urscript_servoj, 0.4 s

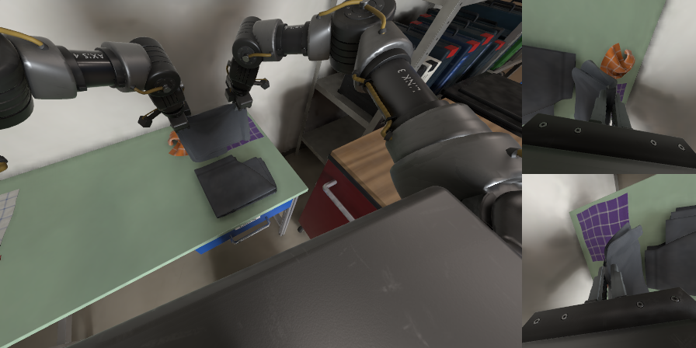R joints 100 19 -110 75 -57 -9 49, 727 -167 1078, 50 7 -87, -86 -12 -50, 8. L joints 107 -4 -124 71 -58 -2 85, 697 50 1078, 49 7 -87, 86 12 50, 11. Torso joints 833. Base. Head -22 56. Camera 116 -26 1517, 52 -21 -83, -37 -93 0
servoj([1.7522, 0.3329, -1.9182, 1.3131, -0.9908, -0.1602, 0.8543]) # right
rq_move(236) # right
servoj([1.8692, -0.0641, -2.1687, 1.2357, -1.0187, -0.0398, 1.4816]) # left
rq_move(230) # left
set_torso([0.833])
set_base([0.000, 0.000, 0.0000])
set_head([-0.3829, 0.9758])

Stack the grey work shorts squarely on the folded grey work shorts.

servoj([1.6826, 0.3696, -1.9339, 1.4034, -0.9408, -0.2617, 0.8843]) # right
rq_move(242) # right
servoj([1.7865, -0.0519, -2.1478, 1.3078, -1.0278, -0.1739, 1.5274]) # left
rq_move(240) # left
set_base([0.000, 0.000, -0.0003])
